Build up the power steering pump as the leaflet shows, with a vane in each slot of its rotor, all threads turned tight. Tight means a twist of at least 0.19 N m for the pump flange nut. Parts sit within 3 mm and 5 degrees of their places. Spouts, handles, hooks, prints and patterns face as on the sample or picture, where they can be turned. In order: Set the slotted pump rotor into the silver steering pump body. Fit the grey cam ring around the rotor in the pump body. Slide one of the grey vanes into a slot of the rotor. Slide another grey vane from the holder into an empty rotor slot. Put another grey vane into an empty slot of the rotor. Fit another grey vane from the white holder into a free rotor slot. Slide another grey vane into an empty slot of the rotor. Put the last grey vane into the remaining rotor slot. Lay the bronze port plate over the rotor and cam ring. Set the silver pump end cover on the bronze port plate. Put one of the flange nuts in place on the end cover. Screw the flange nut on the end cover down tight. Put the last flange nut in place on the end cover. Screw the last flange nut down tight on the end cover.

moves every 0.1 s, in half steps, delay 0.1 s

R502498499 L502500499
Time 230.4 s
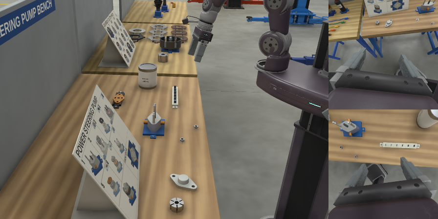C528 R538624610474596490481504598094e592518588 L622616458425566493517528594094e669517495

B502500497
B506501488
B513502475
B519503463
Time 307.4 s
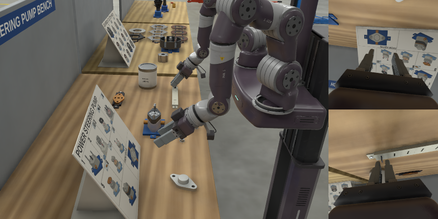C528 R517676652442581502497500400014e559561638 L499646479425564515480500402052e549541472

hold
hold
hold
R502486499
R501472492
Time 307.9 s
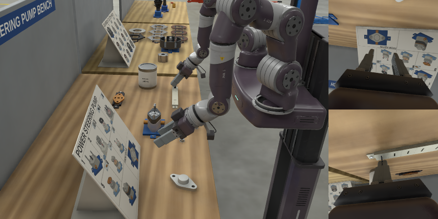C528 R517675652442581502497500400001e559561638 L499646479425564515480500402052e549541472

R494468464500494500500
R483470431501484502500
R478470407501466502500
R477470392500450500500
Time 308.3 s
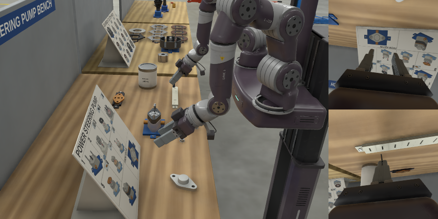C528 R514669642441581497505501400001e558555633 L499646479425564515480500402052e549541472

R474470389497444500500
R476470388497442500500
R479470388498440501500
R480470387498440501500
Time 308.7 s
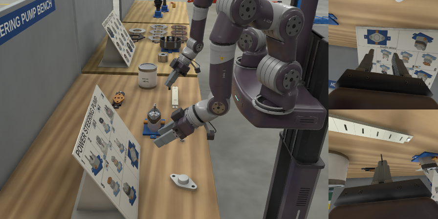C528 R508663619448581474545500411001e552549624 L499646479425564515480500402052e549541472

R482470389498440501500
R481470391498440501500
R483470390499440498500
R483470390499440498500
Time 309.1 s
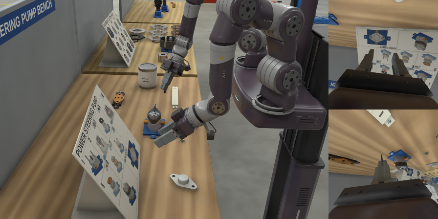C528 R504656595464581454579500439001e545544613 L499646479425564515480500402052e549541472

R483474390498442501500
R483476393498442501500
R483484393497446500500
R484494397497454500500
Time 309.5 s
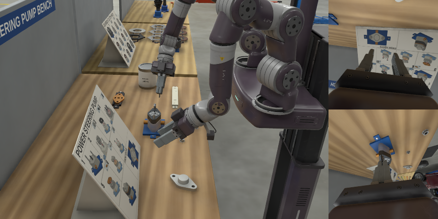C528 R499651572487581443598500478001e538542600 L499646479425564515480500402052e549540472

R484512417498470501500
R487528443
R494532471
R501526492
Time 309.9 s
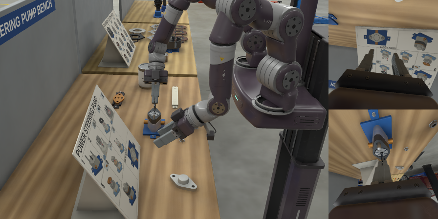C528 R496655556498581442600500496001e531547589 L499646478425564515480500402052e549540472

R501514502500500500500
R501504502
hold
hold
hold
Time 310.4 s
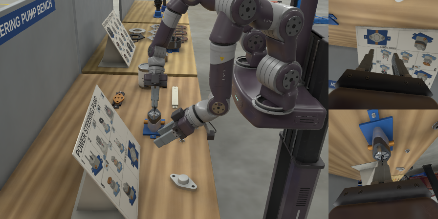C528 R496658555498581442600500496001e529550588 L499646478425564515480500402052e549540472

R501502502500496500500
R501506504500494500500
R501508504
R501508502
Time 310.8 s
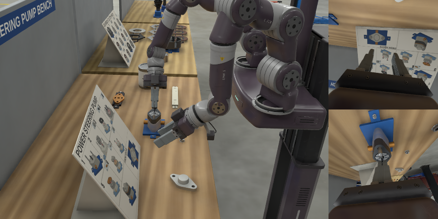C528 R495659556500581441600500499001e528551588 L499646478425564515480500402052e549540472

R503510500
R503510500
R503510500
R503510500
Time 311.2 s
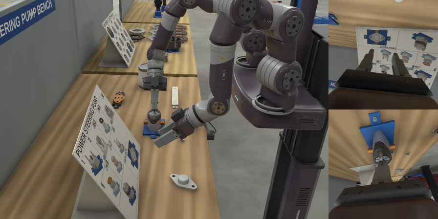C528 R495662556500581441600500499001e527553588 L499646478425564515480500402052e549540472

R500508500
R500504500
hold
hold
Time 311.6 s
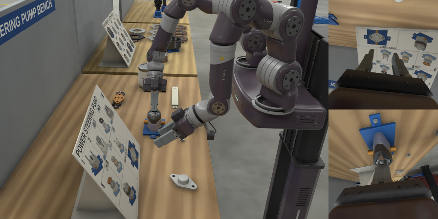C528 R495663556500581441600500499001e526554588 L499646478425564515480500402052e549540472

hold
hold
hold
hold
hold
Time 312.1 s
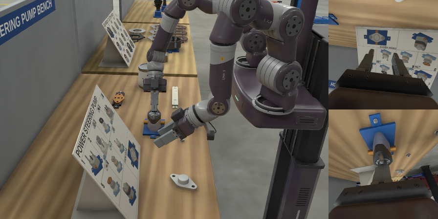C528 R495663556500581441600500499001e526554588 L499646478425564515480500402052e549541472

hold
R503500500500500500513
hold
hold
hold
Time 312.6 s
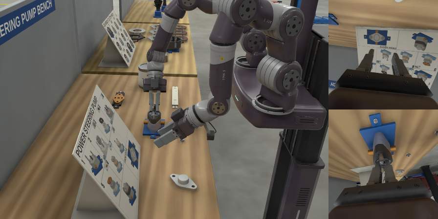C528 R495663556500581441600500499014e526554588 L499646478425564515480500402052e549540472

R503494500
R503482500
R500468503498506501500
R491456508498524501500
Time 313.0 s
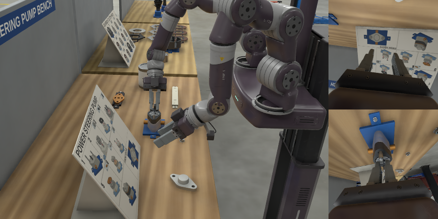C528 R495661556499581441600500498014e527553588 L499646478425564515480500402052e549540472

R481456515497540500500
R472472523494552499500
R466490531494560502500
R462498533495562504500
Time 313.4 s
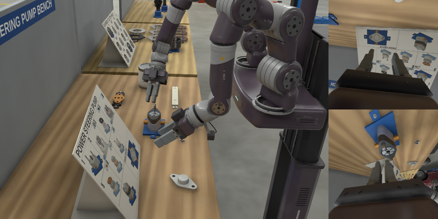C528 R490654559480579443594499466014e532546590 L499646478425564515480500402052e549540472

R464502535495560504500
R464502535495560504500
R465502536495562504540
R467502535497562505540
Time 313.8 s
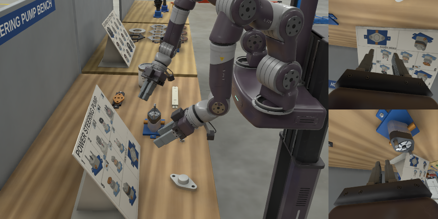C528 R482654567454577456569499427015e535546591 L499646478425564515480500402052e549540472

R468502537498562507540
R468502539499562506523
R469504538499562506500
R469504538499562506500e509520467 Le499500498
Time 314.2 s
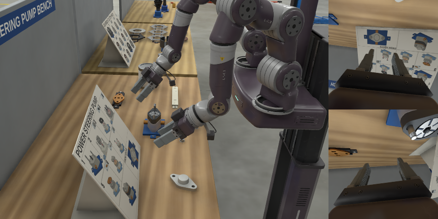C528 R474656575436574481528499404077e538548587 L499646478425564515480500402052e549540472

R470502540501562507500
R472502538501562507500
R475502539502562506500
R476504540502564506500
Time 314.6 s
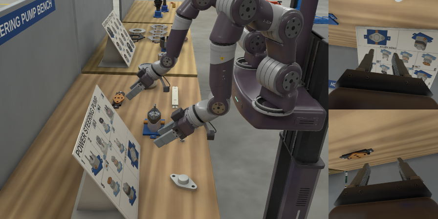C528 R468657584431571513481499402077e537552580 L499646478425564515480500402052e549540472

R476504540502564506500
R479504538504562505500
R481504536507562505500
R482504538507562505500
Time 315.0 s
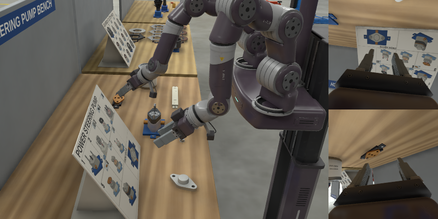C528 R462658593442568545438500422077e530557573 L499646478425564515480500402052e549540472

R482504538505562503500
R479504540505562503500
R476512540504552502500
R476528540503532500500
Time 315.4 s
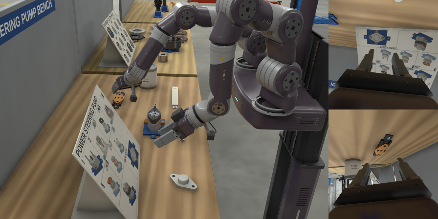C528 R457659601468565569409500458077e522568570 L499646478425564515480500402052e549540472

R478536536501514502500
R487532526
R497520513
R500508503
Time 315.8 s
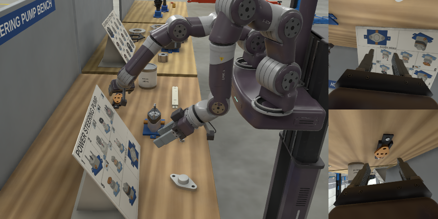C528 R453667608476564573405501468077e517581573 L499646479425564515480500402052e549540472

hold
hold
hold
hold
hold
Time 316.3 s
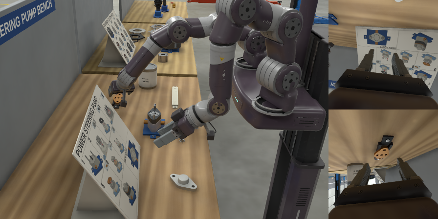C528 R453668608475564572405500467077e517582573 L499646478425564515480500402052e549540472

R503498503
hold
hold
R502504509
R501510517
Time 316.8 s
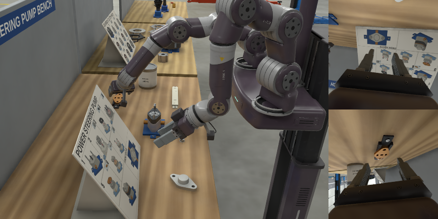C528 R453668608475564572405500467077e517582573 L499646478425564515480500402052e549540472

R498520530
R493528539
R492530540
R491528536
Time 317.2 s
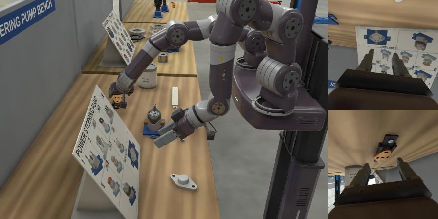C528 R452673615475564573405500468077e516586576 L499646478425564515480500402052e549540472

R495520525
R498512517
hold
R501498502
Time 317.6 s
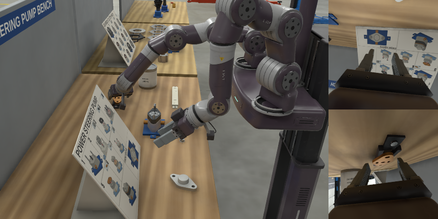C528 R450677620475564572405500468077e515592580 L499646478425564515480500402052e549540472

hold
R503498500500500500460
R503498500500500500460
R503498500500500500460
R501498502501500502490
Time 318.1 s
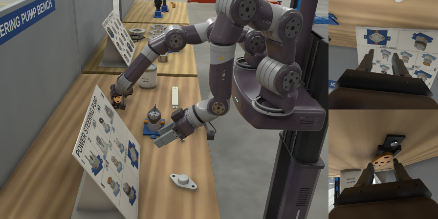C528 R450677620475564572405500467055e515592580 L499646478425564515480500402052e549540472

R501498502501500502490
R503498500500500500490
hold
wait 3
R503486500
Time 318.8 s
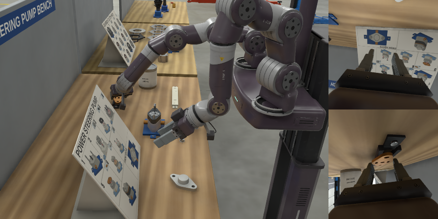C528 R450677620475564573405500467055e515592580 L499646478425564515480500402052e549540472

R505474496
R519468476
R536466453
R549464434
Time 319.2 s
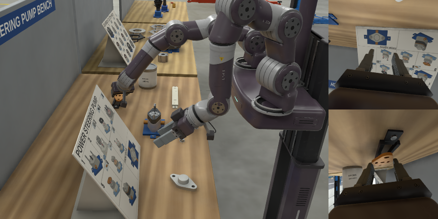C528 R454671615474564572406500467055e516584577 L499646479425564515480500402052e549540472

R557464425
R559466421
R559466421
R559466424500504500500
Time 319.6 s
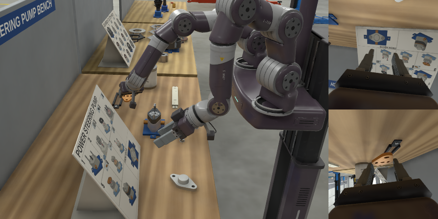C528 R464665600474564573406500467055e520574568 L499646478425564515480500402052e549540472

R561466422
R561466422
R561468422
R559466421
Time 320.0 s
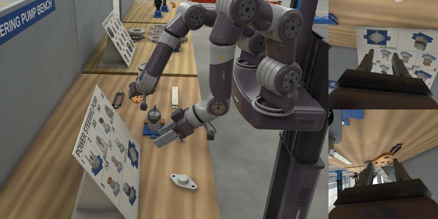C528 R479657580475564573405499468055e529563554 L499646478425564515480500402052e549540472

R559466421
R559466424
R557470425502502499500
R547492441
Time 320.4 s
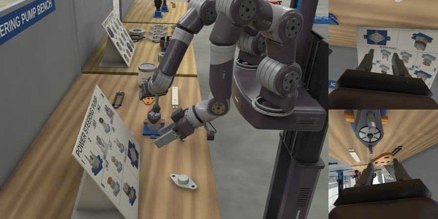C528 R489650565475564573405499468055e536558547 L499646478425564515480500402052e549540472

R532516461
R516526482
R506524495
R503514500
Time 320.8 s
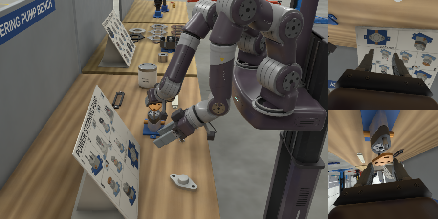C528 R495654557476563574405500469055e540560540 L499646478425564515480500402052e549540472

hold
hold
hold
hold
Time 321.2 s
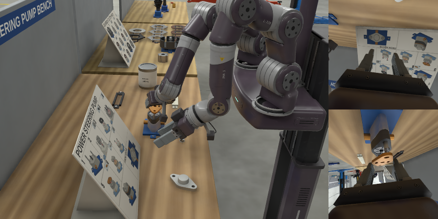C528 R495655557476563574405500469055e540562539 L499646478425564515480500402052e549540472

R498502504
R498506507497502500500
R498506507
R501508504
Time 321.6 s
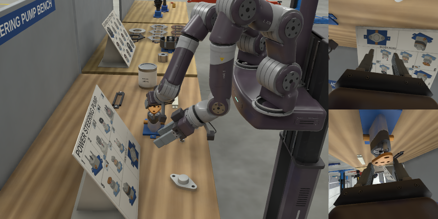C528 R494656558477564573405500470055e539562540 L499646478425564515480500402052e549540472

R503510503
R504510502
R501508502
R501508502
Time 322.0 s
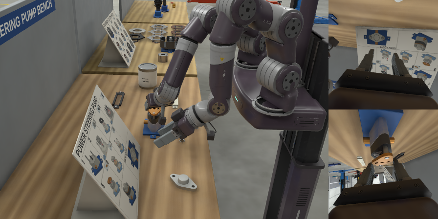C528 R494659558477564573405500470055e538564540 L499646478425564515480500402052e549540472

R501510502
R503510503
R503508503
R501508502
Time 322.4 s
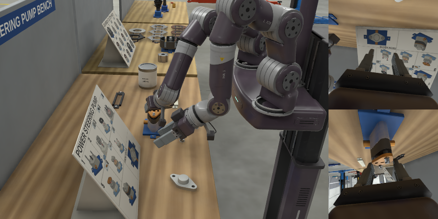C528 R494661558477564573405500469055e538566539 L499646478425564515480500402052e549540472

R501508502
R503504503
hold
hold
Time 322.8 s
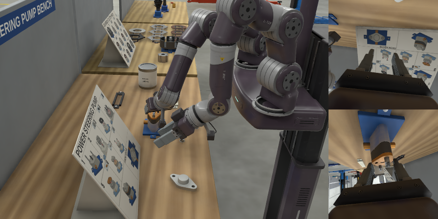C528 R494662558477564573405500469055e537567539 L499646478425564515480500402052e549540472

R501502502500500500511 L497488500500496500500
R503500503 L490478498502488499500
R503488503 L482474494502474496500
R501476507500498500500 L480478491502460493500
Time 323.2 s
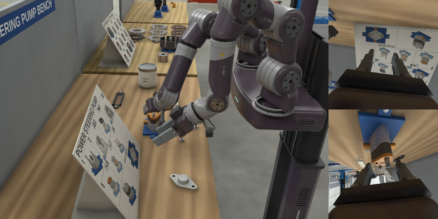C528 R494662558477564573405500469066e537568539 L497644477425565510487501401052e550538474

R499472521505486496500 L492496491504450492500
R497472531512472493500 L506516492502444493500
R493476529513456494500 L519530492501440494500
R489480522510446497500 L529536492499440496505
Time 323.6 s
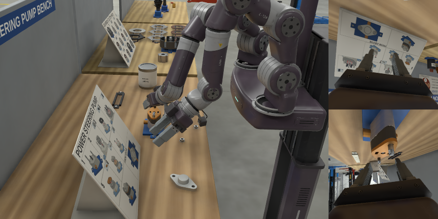C528 R493657562467561573411506455066e539562541 L495645475429569484525503403052e550536485

R491484518510442497500 L542536494497440497500
R493486516510442497500 L553532498496440498500
R493486516511442494500 L565528501493440501500
R494486518511442491500 L575526503491440502500
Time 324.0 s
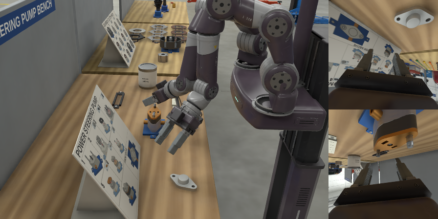C528 R491653566438557553443514419066e543554547 L507653474448569451569501428057e542544502

R495486519511442491500 L584524509490442503500
R494486518512444490500 L587524509490448503500
R495486519513444487500 L564536502493466503500
R496486521513442487500 L533550493497486503500
